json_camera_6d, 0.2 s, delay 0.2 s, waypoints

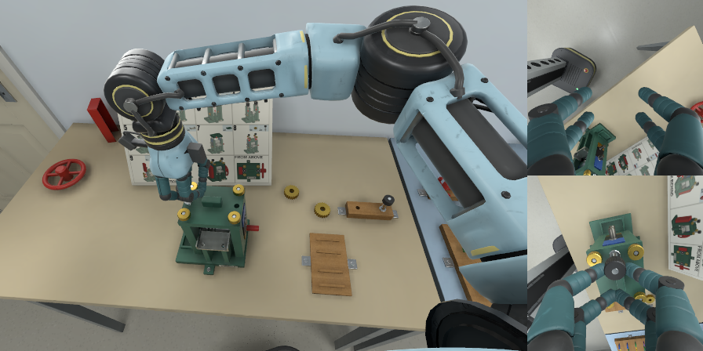R -137 26 496, 7 63 78, 24 -77 60, 17, tips 18 -16 130, 19 17 131, -19 5 126, -19 -4 126. L -460 157 333, 1 63 78, -72 -54 44, 56, tips 19 36 131, 19 -36 131, -19 -36 131, -19 36 131. Base. Camera 1487, 0 -62 -78
{"right": {"position": [-0.137, 0.026, 0.496], "rotation": [-0.967, -0.146, 0.209, 0.244, -0.765, 0.596], "gripper": 0.017, "thumb": [0.018, -0.016, 0.130], "index": [0.019, 0.017, 0.131], "middle": [-0.019, 0.005, 0.126], "ring": [-0.019, -0.004, 0.126]}, "left": {"position": [-0.460, 0.157, 0.333], "rotation": [-0.697, 0.562, -0.446, -0.717, -0.541, 0.439], "gripper": 0.056, "thumb": [0.019, 0.036, 0.131], "index": [0.019, -0.036, 0.131], "middle": [-0.019, -0.036, 0.131], "ring": [-0.019, 0.036, 0.131]}, "base": [0.000, 0.000, 0.000]}

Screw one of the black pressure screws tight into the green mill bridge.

{"right": {"position": [-0.151, 0.037, 0.487], "rotation": [-0.213, -0.714, 0.667, 0.977, -0.174, 0.127], "gripper": 0.003, "thumb": [0.019, 0.017, 0.109], "index": [0.019, -0.032, 0.090], "middle": [-0.019, -0.030, 0.096], "ring": [-0.019, 0.030, 0.096]}, "left": {"position": [-0.460, 0.157, 0.333], "rotation": [-0.702, 0.558, -0.443, -0.712, -0.547, 0.440], "gripper": 0.056, "thumb": [0.019, 0.036, 0.131], "index": [0.019, -0.036, 0.131], "middle": [-0.019, -0.036, 0.131], "ring": [-0.019, 0.037, 0.131]}, "base": [0.001, 0.000, 0.000]}
